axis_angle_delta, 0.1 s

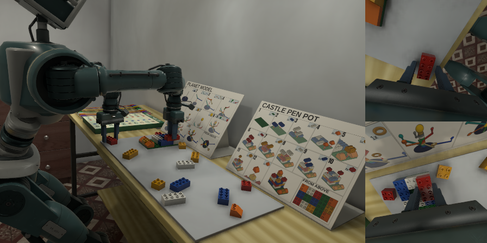R 530 -31 55, 1 -1 -100, -3 -100 1, 30. L 285 92 29, 0 0 -100, -98 -22 0, 48. Base. Camera -106 -1029 441, 55 80 -26, 83 -55 8

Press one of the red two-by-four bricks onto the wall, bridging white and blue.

right position: -0.1 0.0 -1.2; rotation: 1.00 0.09 0.00 0.5; gripper: 0.0
left position: 0.2 0.0 -0.1; rotation: -0.11 0.99 -0.02 0.2
base: 0.0 0.0 0.0
